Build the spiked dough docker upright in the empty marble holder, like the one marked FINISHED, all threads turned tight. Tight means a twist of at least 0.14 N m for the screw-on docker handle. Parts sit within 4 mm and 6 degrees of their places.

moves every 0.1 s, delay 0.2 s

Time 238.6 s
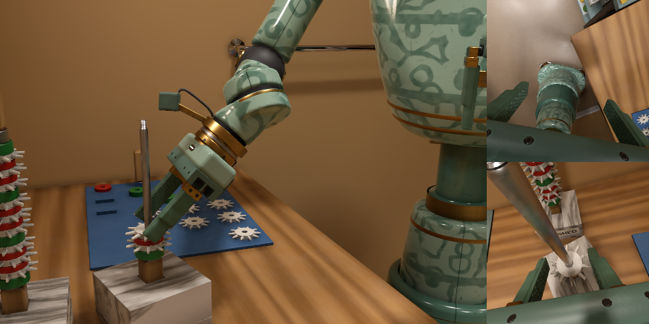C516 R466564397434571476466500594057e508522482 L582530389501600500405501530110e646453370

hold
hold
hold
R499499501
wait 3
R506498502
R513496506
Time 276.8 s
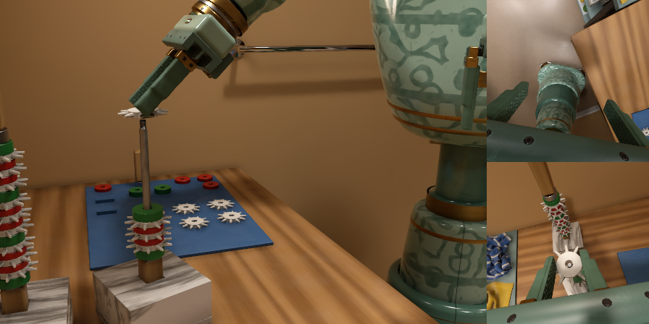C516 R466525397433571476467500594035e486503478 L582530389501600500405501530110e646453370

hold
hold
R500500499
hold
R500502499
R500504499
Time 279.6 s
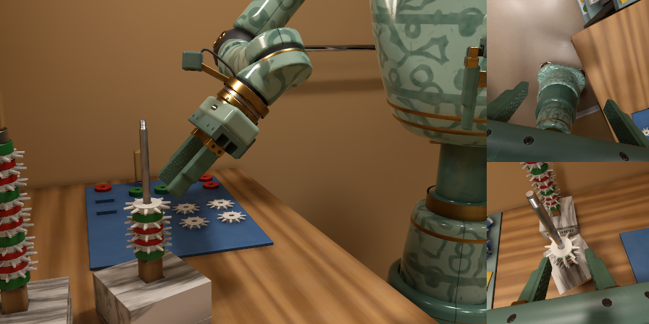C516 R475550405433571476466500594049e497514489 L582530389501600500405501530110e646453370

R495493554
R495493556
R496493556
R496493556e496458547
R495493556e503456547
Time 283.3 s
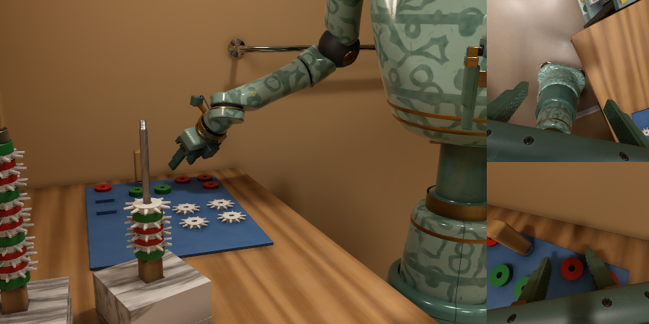C516 R461586540446571545564500577049e554514532 L582530389501600500405501530110e646453370

R500511500
R501507500500500500500
hold
hold
R500500501500500500460
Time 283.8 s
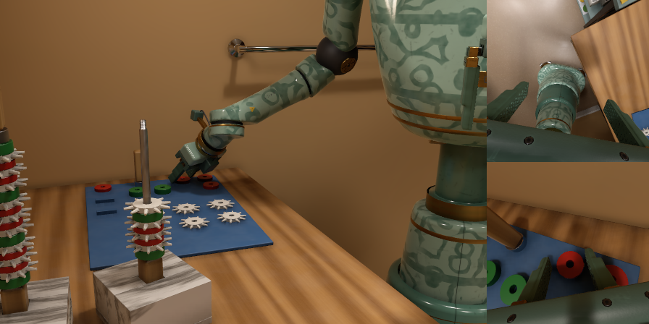C516 R461594540445570545564500577049e553518527 L582530389501600500405501530110e646453370

R500500501500500500460
R500500500500500500460
hold
hold
hold
hold
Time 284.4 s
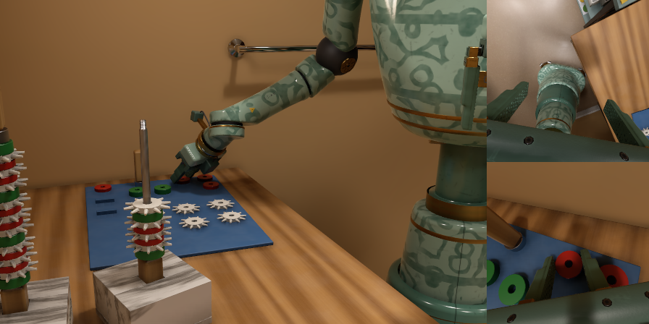C516 R461594540445570545564500577037e552518527 L582530389501600500405501530110e646453370

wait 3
R500495498
R500488495500499500500
R500480487500495500500e505491511
R500474477500492500500e507489513
R500473466500487500500e508490511
R500475457500484500500e506491510
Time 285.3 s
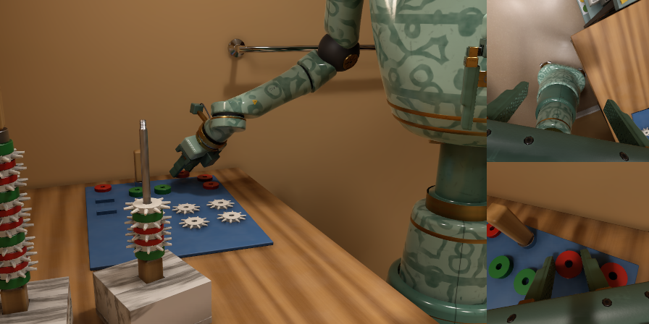C516 R461587535443570543560500580037e554516530 L582530389501600500405501530110e646453370

R501475453500482500500
R501475452500482500500
R500476452500482500500
R500476451499481500500
R501475452499481500500
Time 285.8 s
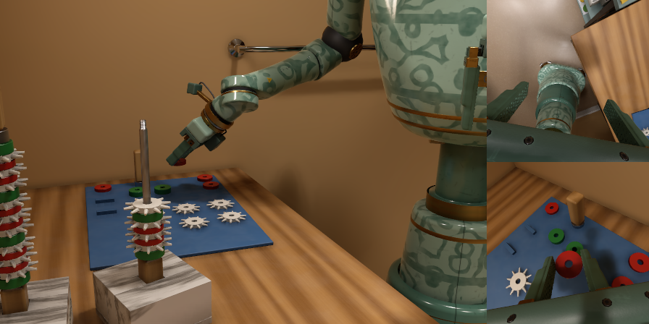C516 R461572509432570522530499595037e556510536 L582530389501600500405501530110e646453370

R501475452500482500500
R501475451500482500500
R502475451500481500500
R502476452499481500500e470494506
R502476452499482499500
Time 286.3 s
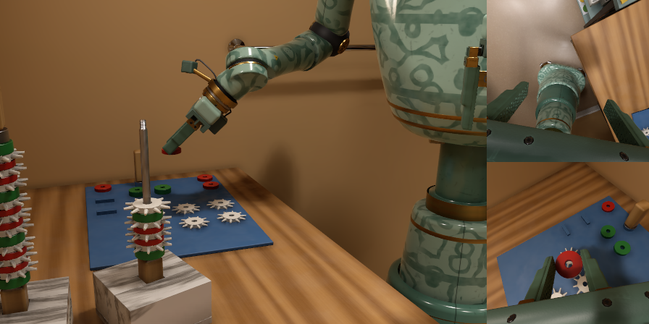C516 R462560484429570500499499600037e550508539 L582530389501600500405501530110e646453370

R502475452500484499500
R503475452500486500500
R503475452499490500500
R502474453499495500500
R503475453
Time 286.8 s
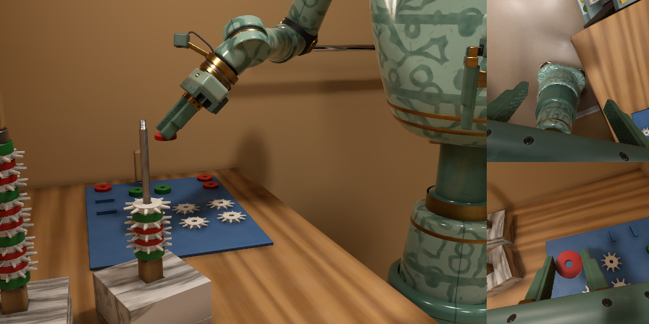C516 R464545455433571478468500595037e528509535 L582530389501600500405501530110e646453370

R503475453e456509459
R502475453e454504455
R502475454e457501451
R503475454e462498449
R504476454500499499500e468494448
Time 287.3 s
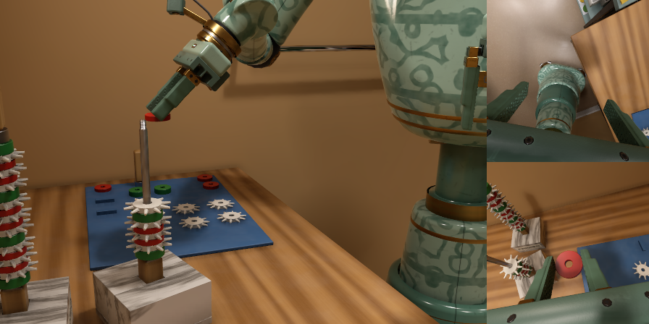C516 R465531430433570477467499594037e504513512 L582530389501600500405501530110e646453370

R504481454e477495448
R503486455e487498450
R503493458e496501456
R504498462e503503462
R503503472e507505474
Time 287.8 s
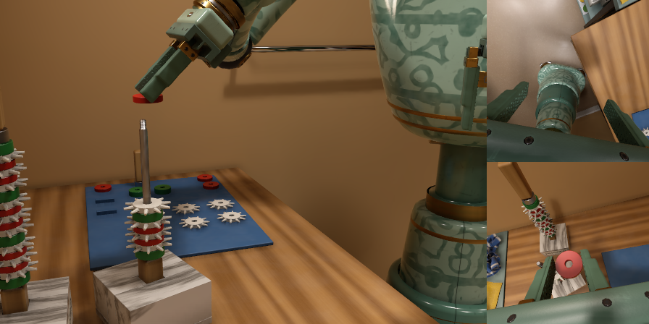C516 R466522406433571478467499594037e493510484 L582530389501600500405501530110e646453370

R503506483
R502507492
R501505497
hold
hold
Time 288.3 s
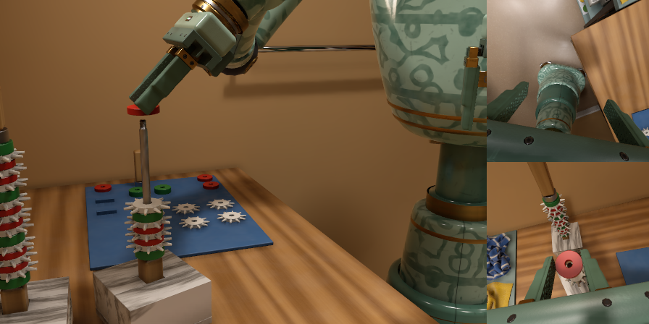C516 R467524397433571477467499594037e495512476 L582530389501600500405501530110e646453370

hold
R500501501
R499502501
R499504500
R500507500
R500511500
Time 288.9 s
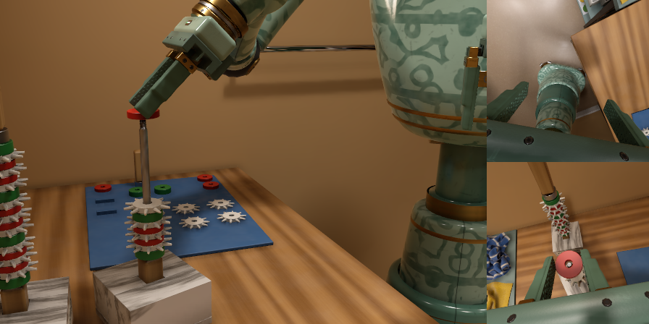C516 R466525397433571477467500594037e496513476 L582530389501600500405501530110e646453370

R500517500
R500528501
R501538501e517513510
R501542501e517512509
R501541500e517511507
